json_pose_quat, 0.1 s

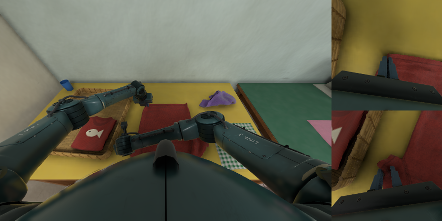R 356 193 19, 42 24 -88, 50 -87 0, 22. L 630 130 25, 31 -8 -95, -4 -100 8, 3. Base. Head 0 50. Camera 106 0 589, 64 0 -77, 0 -100 0
{"right": {"position": [0.356, 0.193, 0.019], "rotation": [0.062, -0.937, -0.249, -0.239], "gripper": 0.022}, "left": {"position": [0.630, 0.130, 0.025], "rotation": [0.040, 0.987, -0.012, 0.158], "gripper": 0.003}, "base": [0.000, 0.000, 0.000], "head": [0.000, 0.873]}

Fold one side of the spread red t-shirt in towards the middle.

{"right": {"position": [0.355, 0.193, 0.016], "rotation": [0.065, -0.937, -0.252, -0.234], "gripper": 0.018}, "left": {"position": [0.630, 0.130, 0.024], "rotation": [0.039, 0.987, -0.012, 0.158], "gripper": 0.000}}
